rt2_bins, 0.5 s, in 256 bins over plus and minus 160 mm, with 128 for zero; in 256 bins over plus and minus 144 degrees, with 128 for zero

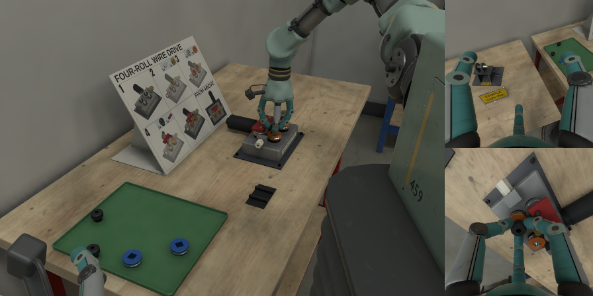R 215 -674 89, 1 1 -100, -3 -100 -1, 20, tips 0 -18 145, 16 9 146, -16 9 145. L 503 145 304, 69 -54 -47, -42 -84 35, 142, tips 0 82 147, 71 -41 147, -71 -41 147. Base. Camera 319 345 624, 4 -86 -51, -100 -5 0

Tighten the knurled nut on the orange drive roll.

0 128 128 128 128 128 75 245 128 125 130 132 131 132 124 131 132 128 128 128 128 128 128 0 128 128 128 128 128 128 128 128 128 128 128 128
